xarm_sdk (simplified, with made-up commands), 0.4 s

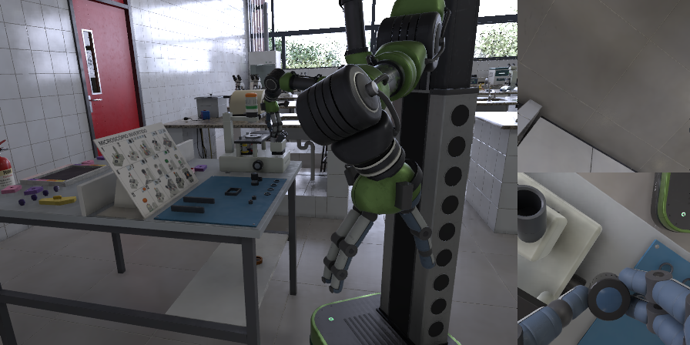R 260 -501 193, -8 -2 -100, -16 99 -1, 20, tips 0 -17 145, 12 20 146, -12 20 147. L 443 594 176, 0 0 -100, -100 0 0, 126, tips 0 75 145, 12 -74 147, -12 -74 147. Base. Camera 706 968 438, -24 -93 -27, -97 26 -4
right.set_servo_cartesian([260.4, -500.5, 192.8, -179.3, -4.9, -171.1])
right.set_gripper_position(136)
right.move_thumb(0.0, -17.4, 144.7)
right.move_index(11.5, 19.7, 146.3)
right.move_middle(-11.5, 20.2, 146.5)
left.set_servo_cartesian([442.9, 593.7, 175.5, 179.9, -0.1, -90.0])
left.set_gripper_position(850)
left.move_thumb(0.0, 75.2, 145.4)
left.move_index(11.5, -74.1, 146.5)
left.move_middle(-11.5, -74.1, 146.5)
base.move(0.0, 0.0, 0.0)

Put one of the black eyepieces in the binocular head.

right.set_servo_cartesian([162.0, -583.4, 231.3, -176.9, 4.8, -193.8])
right.set_gripper_position(37)
right.move_thumb(0.0, 2.3, 136.1)
right.move_index(11.5, 4.5, 140.6)
right.move_middle(-11.5, 3.6, 140.7)
left.set_servo_cartesian([443.4, 593.5, 175.6, 179.9, -0.1, -90.0])
base.move(0.1, 0.0, 0.0)
